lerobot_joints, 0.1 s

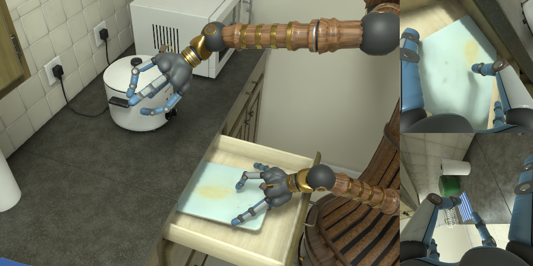R joints -47 110 100 96 127 46 -33, 956 -214 1211, 84 0 -54, -42 64 -64, 39, tips 0 -30 179, 145 0 159, 0 29 179, -146 0 158. L joints -21 2 0 115 19 -66 158, 662 -73 827, 59 -55 -59, 43 -40 81, 60, tips 0 31 177, 131 0 169, 0 -49 178, -134 0 167. Torso joints 315. Camera 1132 694 1896, -28 -69 -67, -93 38 -1
{"right_j1.pos": -47.3, "right_j2.pos": 109.6, "right_j3.pos": 100.1, "right_j4.pos": 95.8, "right_j5.pos": 126.7, "right_j6.pos": 46.4, "right_j7.pos": -33.5, "right_grip.pos": 20, "right_thumb_x.pos": 0.0, "right_thumb_y.pos": -29.7, "right_thumb_z.pos": 178.7, "right_index_x.pos": 144.7, "right_index_y.pos": 0.0, "right_index_z.pos": 158.8, "right_middle_x.pos": 0.0, "right_middle_y.pos": 29.4, "right_middle_z.pos": 178.9, "right_ring_x.pos": -145.7, "right_ring_y.pos": 0.0, "right_ring_z.pos": 157.9, "left_j1.pos": -21.5, "left_j2.pos": 1.7, "left_j3.pos": 0.5, "left_j4.pos": 115.1, "left_j5.pos": 19.5, "left_j6.pos": -66.1, "left_j7.pos": 158.3, "left_grip.pos": 31, "left_thumb_x.pos": 0.0, "left_thumb_y.pos": 30.8, "left_thumb_z.pos": 177.2, "left_index_x.pos": 131.2, "left_index_y.pos": -0.4, "left_index_z.pos": 168.8, "left_middle_x.pos": 0.0, "left_middle_y.pos": -48.6, "left_middle_z.pos": 178.5, "left_ring_x.pos": -134.1, "left_ring_y.pos": -0.1, "left_ring_z.pos": 166.7, "t1.pos": 315.0}

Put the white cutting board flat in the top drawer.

{"right_j1.pos": -47.3, "right_j2.pos": 109.6, "right_j3.pos": 100.1, "right_j4.pos": 95.8, "right_j5.pos": 126.7, "right_j6.pos": 46.4, "right_j7.pos": -33.5, "right_grip.pos": 20, "right_thumb_x.pos": 0.0, "right_thumb_y.pos": -29.6, "right_thumb_z.pos": 178.2, "right_index_x.pos": 148.1, "right_index_y.pos": -0.1, "right_index_z.pos": 155.2, "right_middle_x.pos": 0.0, "right_middle_y.pos": 29.3, "right_middle_z.pos": 178.7, "right_ring_x.pos": -145.6, "right_ring_y.pos": 0.0, "right_ring_z.pos": 158.0, "left_j1.pos": -21.8, "left_j2.pos": 3.6, "left_j3.pos": 0.2, "left_j4.pos": 115.4, "left_j5.pos": 17.2, "left_j6.pos": -71.6, "left_j7.pos": 160.1, "left_grip.pos": 53, "left_thumb_x.pos": 0.0, "left_thumb_y.pos": 52.8, "left_thumb_z.pos": 178.2, "left_index_x.pos": 148.2, "left_index_y.pos": -0.4, "left_index_z.pos": 155.8, "left_middle_x.pos": 0.0, "left_middle_y.pos": -77.6, "left_middle_z.pos": 176.5, "left_ring_x.pos": -146.1, "left_ring_y.pos": -0.1, "left_ring_z.pos": 156.7, "t1.pos": 315.1}
